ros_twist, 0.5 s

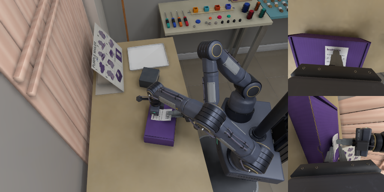R 451 -11 905, 94 1 -34, 34 0 94, 16. L 539 -12 889, 1 0 -100, 0 -100 0, 0. Base. Camera 444 579 1928, 14 -55 -82, -98 -18 -5

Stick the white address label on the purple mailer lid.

right_twist: {linear: {x: -0.050, y: -0.055, z: 0.022}, angular: {x: 0.00, y: 0.00, z: 0.00}}
right_gripper: {position: 0.016}
left_twist: {linear: {x: -0.029, y: 0.000, z: 0.032}, angular: {x: 0.00, y: 0.00, z: 0.00}}
left_gripper: {position: 0.000}
cmd_vel: {linear: {x: 0.000, y: 0.000}, angular: {z: 0.000}}
